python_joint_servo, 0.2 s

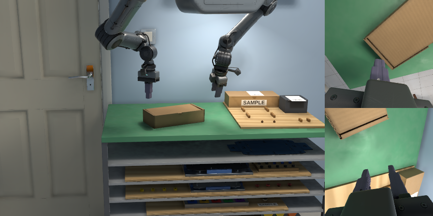R joints 68 40 -130 112 -31 -62 64, 356 -228 994, 47 -13 -87, 87 -13 48, 40. L joints 37 24 -62 83 -83 -47 84, 407 122 995, 0 0 -100, -76 -65 0, 0. Torso joints 710. Base. Camera -1380 852 1442, 88 -40 -25, -41 -91 0
right.servo_j([1.180, 0.698, -2.260, 1.958, -0.540, -1.089, 1.109])
right.gripper.move(0.040)
left.servo_j([0.646, 0.416, -1.074, 1.445, -1.448, -0.813, 1.464])
left.gripper.move(0.000)
torso.move(0.710)
base.move(0.000, 0.000, 0.000)

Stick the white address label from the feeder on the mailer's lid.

right.servo_j([1.270, 0.718, -2.523, 1.981, -0.113, -1.176, 0.913])
left.servo_j([0.645, 0.416, -1.074, 1.443, -1.446, -0.813, 1.461])
